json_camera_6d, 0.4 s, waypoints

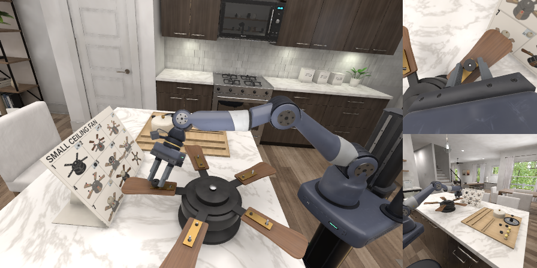R -153 157 677, -40 91 -12, -84 -31 45, 38. Base. Camera 614, 7 -88 -47
{"arm": {"position": [-0.153, 0.157, 0.677], "rotation": [-0.373, -0.282, -0.884, -0.838, -0.308, 0.451], "gripper": 0.038}, "base": [0.000, 0.000, 0.000]}

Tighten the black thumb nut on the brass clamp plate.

{"arm": {"position": [-0.149, 0.159, 0.676], "rotation": [-0.592, -0.397, -0.701, -0.560, -0.422, 0.712], "gripper": 0.018}, "base": [0.000, 0.000, 0.000]}
